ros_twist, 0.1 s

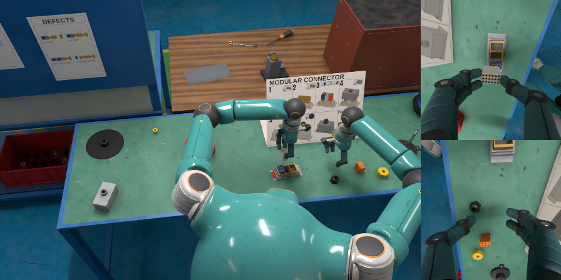R 528 -119 110, 1 1 -100, 80 60 2, 53, tips 0 -36 145, 12 35 146, -12 35 146. L 453 65 141, -1 0 -100, -81 -59 0, 29, tips 0 23 145, 12 -23 146, -12 -23 146. Base. Camera -396 -25 1221, 57 27 -78, 41 -91 -2

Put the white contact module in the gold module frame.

right_twist: {linear: {x: 0.103, y: -0.194, z: -0.022}, angular: {x: 0.00, y: 0.00, z: 0.00}}
right_gripper: {position: 0.053}
right_thumb: {thumb_x: 0.000, thumb_y: 0.000, thumb_z: 0.000}
right_index: {index_x: 0.000, index_y: 0.000, index_z: 0.000}
right_middle: {middle_x: 0.000, middle_y: 0.000, middle_z: 0.000}
left_twist: {linear: {x: -0.004, y: -0.086, z: -0.107}, angular: {x: -0.02, y: 0.01, z: 0.04}}
left_gripper: {position: 0.015}
left_thumb: {thumb_x: 0.000, thumb_y: 0.000, thumb_z: 0.000}
left_index: {index_x: 0.000, index_y: 0.000, index_z: 0.000}
left_middle: {middle_x: 0.000, middle_y: 0.000, middle_z: 0.000}
cmd_vel: {linear: {x: 0.000, y: 0.000}, angular: {z: 0.00}}
